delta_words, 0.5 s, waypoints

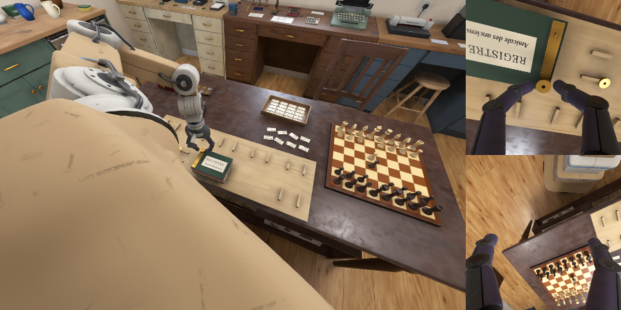R 396 285 -78, 0 100 0, -61 0 79, 126, tips 0 -74 146, 0 74 147. L -132 558 404, -1 100 0, -99 -1 12, 27, tips 0 22 146, 0 -21 146. Base. Head 52 56. Camera 636, 0 83 56, 100 0 0

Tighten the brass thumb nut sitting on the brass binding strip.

R right 0 tipaway 0 L left 1 down 1 ccw 70 close 9t500495500i500505500 B500500500 E500500
